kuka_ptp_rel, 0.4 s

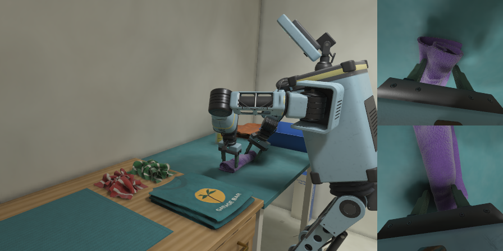R joints 111 21 -128 118 -137 53 26, 418 -63 828, 36 18 -91, 93 0 37, 54. L joints 111 28 -123 102 85 -47 -15, 454 102 827, 4 -20 -98, 100 1 4, 64. Torso joints 464. Base. Camera -267 1374 1381, 60 -76 -24, -78 -62 2

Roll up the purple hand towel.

R: PTP_REL {A1 -1.11, A2 0.18, A3 0.17, A4 -1.46, A5 -1.31, A6 -0.29, A7 -0.57}
R: GRIP(34.6)
L: PTP_REL {A1 0.58, A2 0.20, A3 -1.56, A4 2.93, A5 -3.46, A6 1.12, A7 4.10}
L: GRIP(42.0)
SET_torso({t1 1.5})
